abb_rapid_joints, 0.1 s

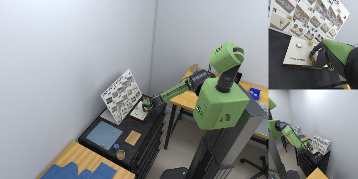R joints -31 45 109 -69 89, 296 -451 949, -1 -1 -100, 46 -89 0, 1, tips 2 35 124, 27 57 126, 7 44 69, -10 42 61. Torso joints 926. Base. Camera 602 623 2147, -14 -74 -66, -99 17 2
MoveAbsJ [-30.5,44.7,108.9,-69.1,89.0], vmax, fine, tool0;
g_MoveTo 0.7;
Set_thumb [1.5,34.9,123.7];
Set_index [27.4,56.9,125.6];
Set_middle [6.6,44.4,69.3];
Set_ring [-9.8,42.1,61.2];
Set_torso [925.9];
Set_base [0.0,0.0,0.0];

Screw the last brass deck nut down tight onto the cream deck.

g_MoveTo 0.0;
Set_thumb [11.2,41.9,123.5];
Set_index [23.4,48.2,122.6];
Set_middle [6.5,44.3,69.3];
Set_ring [-9.8,42.1,60.8];
